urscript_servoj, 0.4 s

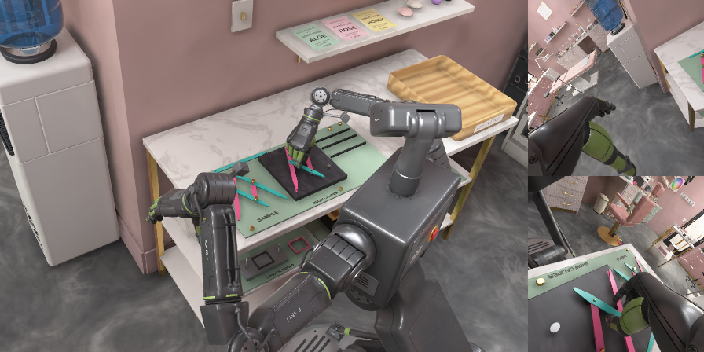R joints 56 58 -57 91 107 -81 -71, 437 -263 64, -1 -1 -100, -11 99 -1, 12, tips 15 28 124, 15 66 125, 6 43 70, -10 41 64, -22 40 58. L joints 6 95 38 121 97 -94 34, 345 373 357, 0 0 -100, -100 0 0, 96, tips 15 12 123, 21 -106 124, 4 -106 125, -13 -107 122, -28 -104 102. Torso joints 363. Base. Camera -244 932 1289, 41 -60 -69, -78 -62 7
servoj([0.9737, 1.0175, -0.9895, 1.5896, 1.8758, -1.4129, -1.2326]) # right
rq_move(224) # right
set_thumb([0.015, 0.028, 0.124]) # right
set_index([0.015, 0.066, 0.125]) # right
set_middle([0.006, 0.043, 0.070]) # right
set_ring([-0.010, 0.041, 0.064]) # right
set_little([-0.022, 0.040, 0.058]) # right
servoj([0.1059, 1.6537, 0.6694, 2.1114, 1.6988, -1.6437, 0.5927]) # left
rq_move(0) # left
set_thumb([0.015, 0.012, 0.123]) # left
set_index([0.021, -0.106, 0.124]) # left
set_middle([0.004, -0.106, 0.125]) # left
set_ring([-0.013, -0.107, 0.122]) # left
set_little([-0.028, -0.104, 0.102]) # left
set_torso([0.363])
set_base([0.000, 0.000, 0.0000])

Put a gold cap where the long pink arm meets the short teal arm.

servoj([0.9934, 1.0221, -0.9783, 1.5992, 1.8851, -1.4366, -1.2117]) # right
set_index([0.015, 0.066, 0.126]) # right
set_middle([0.006, 0.043, 0.074]) # right
set_ring([-0.010, 0.041, 0.066]) # right
set_little([-0.021, 0.039, 0.060]) # right
set_base([0.000, 0.000, -0.0002])
